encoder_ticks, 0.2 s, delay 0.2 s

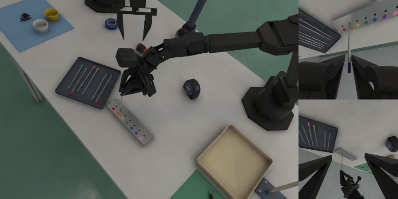R joints 63 2 106 -17 40 28, 307 -72 170, 41 40 -82, -70 71 -1, 66. L joints 49 27 76 -20 41 29, 491 45 141, 56 -30 -77, 50 87 2, 13. Camera 785 295 713, -48 -25 -84, -63 77 14
2763,2068,3250,1858,2503,2362,66,2604,2358,2914,1822,2511,2381,13

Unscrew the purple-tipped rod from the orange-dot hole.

2763,2068,3250,1858,2503,2362,66,2511,2367,2919,2245,2494,1696,13
